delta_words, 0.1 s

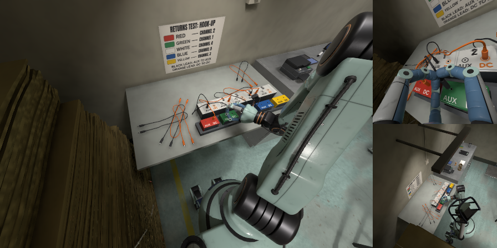R 212 516 426, -77 26 59, 46 86 21, 0, tips 0 -2 132, 11 6 132, -7 6 131. Base. Camera 1503, 0 85 53, 100 0 0

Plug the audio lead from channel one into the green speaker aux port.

R left 4 down 8 away 4 tipaway 0t500509493i487493490m512492490 B500500500
